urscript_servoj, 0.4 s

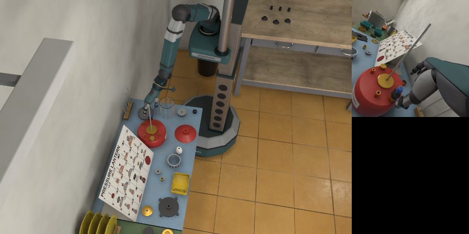R joints -69 51 110 -36 7, 263 575 166, 4 31 -95, 44 85 30, 54, tips 15 -2 124, 15 92 126, 6 43 74. Torso joints 785. Base. Camera -226 1664 1763, 17 -56 -81, -96 -29 0
servoj([-1.2005, 0.8936, 1.9218, -0.6294, 0.1265])
rq_move(111)
set_thumb([0.015, -0.002, 0.124])
set_index([0.015, 0.092, 0.126])
set_middle([0.006, 0.043, 0.074])
set_torso([0.785])
set_base([0.000, 0.000, 0.0000])

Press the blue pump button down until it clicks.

servoj([-1.1936, 0.8877, 1.8212, -0.3392, 0.2674])
rq_move(182)
set_thumb([0.015, 0.018, 0.124])
set_index([0.015, 0.075, 0.125])
set_base([0.000, 0.000, -0.0002])
